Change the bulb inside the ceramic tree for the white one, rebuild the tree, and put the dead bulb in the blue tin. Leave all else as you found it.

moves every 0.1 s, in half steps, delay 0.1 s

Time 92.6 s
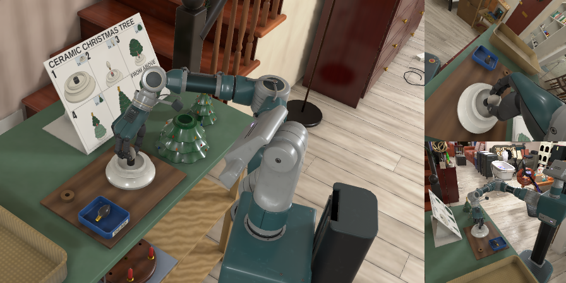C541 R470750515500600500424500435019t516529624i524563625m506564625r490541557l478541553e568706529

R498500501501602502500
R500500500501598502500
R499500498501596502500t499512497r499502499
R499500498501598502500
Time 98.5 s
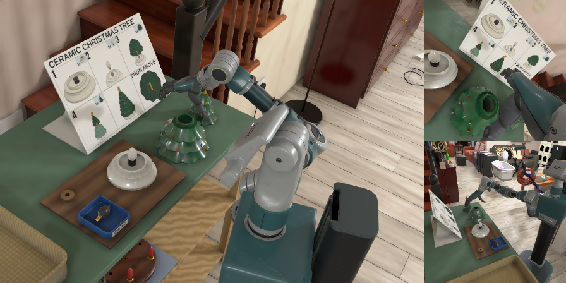C541 R504741549502600499416502555096t515464606i521629607m504630608r487631605l470624585e592732516

R505586491
R504570494499500498500
R503554496
R501532497
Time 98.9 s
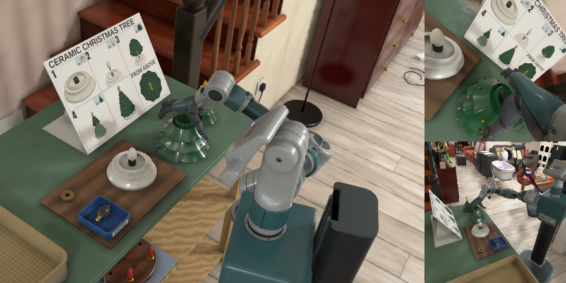C541 R505756548504600498416504555096t515464606i521629607m504630608r487631605l469624584e596736512

R499514498
R499502498
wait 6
Rt500505505i500496504m500495504r500494505l502495506
hold
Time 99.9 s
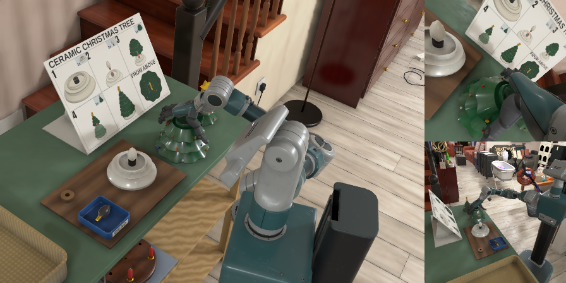C541 R505758548503600498416504555096t515464606i521629607m504630608r487631605l469624584e597736512

Ri500495504m500495504
Rt500503503i500495504m500496504r500495504l501495505
Ri500495504m500496504r500495504l501495505
Rt500503502i500496504m500496504r500495504l501495505
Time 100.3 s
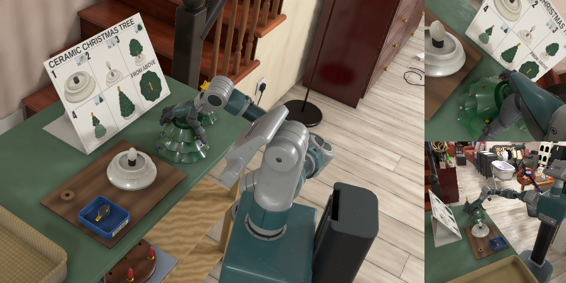C541 R505758548503600498416504555096t515470612i521622613m504623615r487622612l472617593e597736512

Rt500503502i500495504m500495504r500495504l500495504
Rt500503502i500494504m500494504r500495504l500495504
Rt500503502m500499500r500495504l500495504
Rt500503502i500499500r500494504l500495504
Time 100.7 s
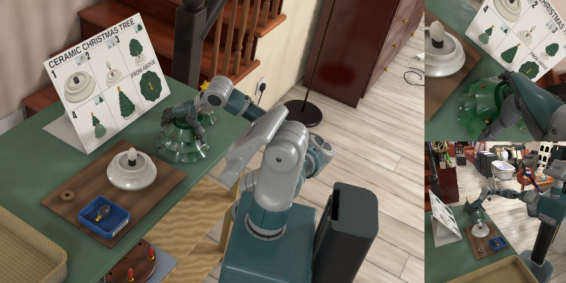C541 R505757548503600499416504555096t515474615i521618617m504619618r487617616l472611598e597736512

R501500497t500504503r500498501l500496503
Rt500505503l500494504
Rt500505503l500494504
Rt500505502
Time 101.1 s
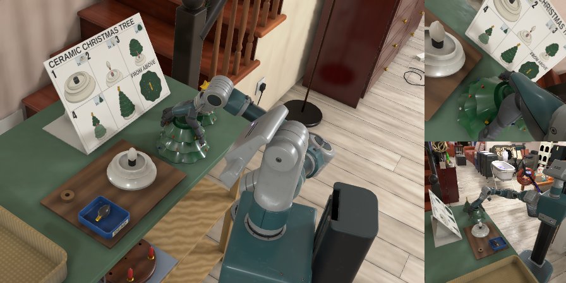C541 R505757548503600498416504555096t515478618i521618616m504620617r487617617l472605602e597736512

Rl500499500
Rt500503501i500498501m500498501r500497501l500507495
Rt500516505i500491504m500495502r500495502
Rt500530506i499485506m500491503r500494502
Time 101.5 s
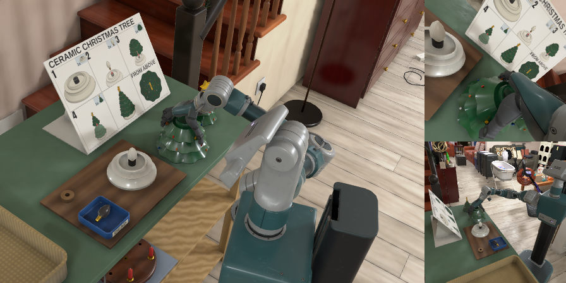C541 R505757548503600498416504555096t515481619i521617617m504619617r487616617l472609599e597736512

Rt501534506i499483506m500490503r501493502
Rt500533505i499483506r501492503l500498501
Rt500533505l500498501
Rm500490502r501493502
Rr501492503l500501499
R499498498
R501486497e495504503
R501468497e492500506
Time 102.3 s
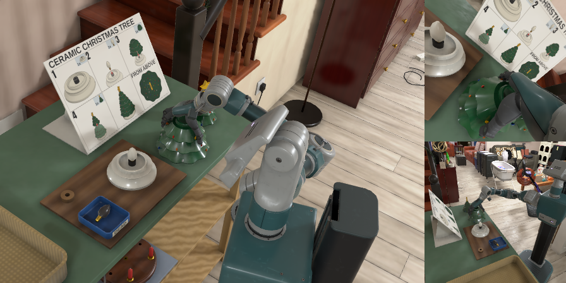C541 R505757548504600498416504555096t516484620i521616618m504618618r487615617l472610598e597736512

R499434498e486486516
R496404495t497533504m500491502l500500501e473474527
R490382489e464462535
R482382482e455456540
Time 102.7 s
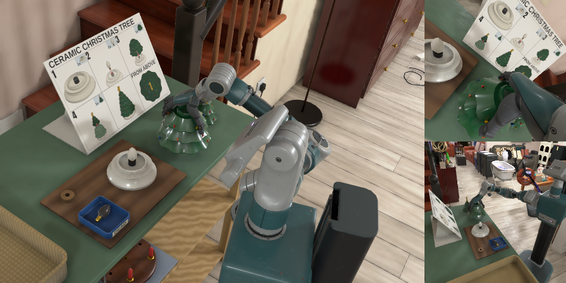C541 R505744548503600498416504555096t517484620i521616618m504618618r487615617l472611598e594734515

R460398464e451446542
R440422445
R422452427
R417478421500500500500
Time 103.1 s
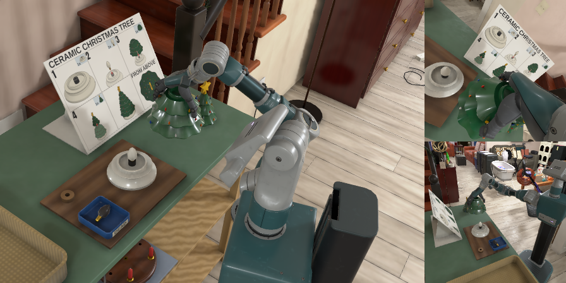C541 R496726540504600498416504555096t516484619i521616618m504618618r487615617l472610598e584723523

R413494418
R412496421r502492503
R417496421
R425496430501500502500
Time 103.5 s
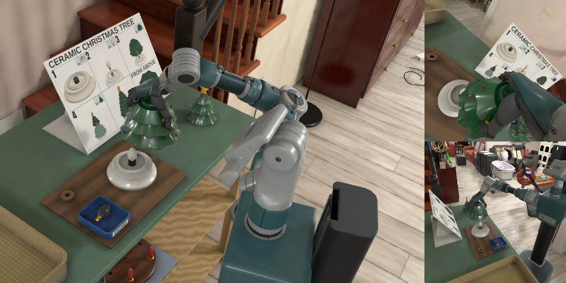C541 R478725525504600498416504555096t516484619i521616618m504618618r487615617l472610598e573709528

R448502448
R472506469
R492504488t497533505r502491503
hold
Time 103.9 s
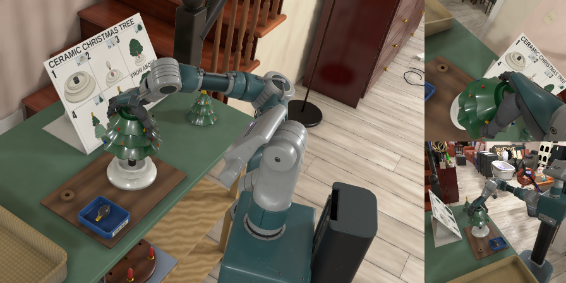C541 R469727516504600498417504555096t516484620i521616618m504618618r487615617l472610598e562700530

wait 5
Ri499485505
hold
hold
R502494495
hold
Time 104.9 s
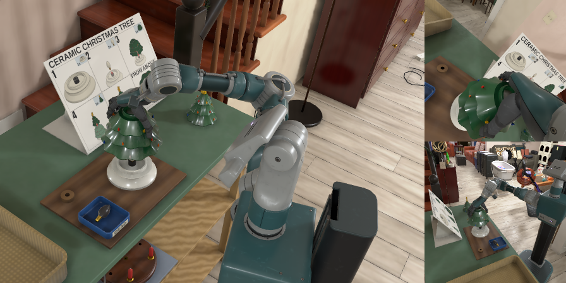C541 R469727516503600498417504555096t515483620i521616618m504618618r487615617l472610598e563700530

hold
hold
R501506493502500499500
R502520486
R502544477504500498500
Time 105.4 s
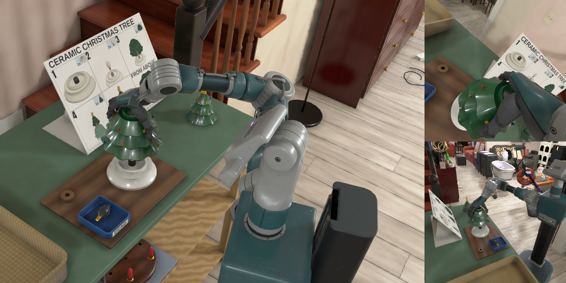C541 R469727516504600498417504555096t515483620i521616618m504618618r487615617l472610598e563700530

R505560473505500497500
R503562479
R503550488
R502532495
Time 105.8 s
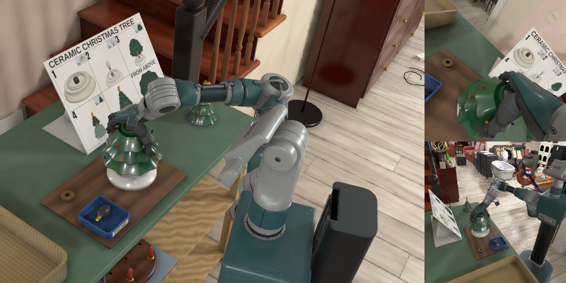C541 R469739512505600501417504555096t515483620i521616618m504618618r487615617l472610598e562701530

R503520496
R501510497m499492502r503490503
R501510497
R501504497
